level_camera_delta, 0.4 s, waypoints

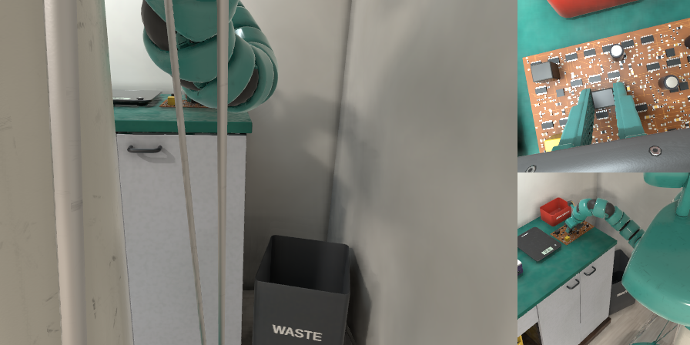R -162 126 1004, -5 89 46, 99 0 10, 21. Camera 899, 1 31 95, 100 -4 0

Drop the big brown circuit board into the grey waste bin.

R499467500500500500479
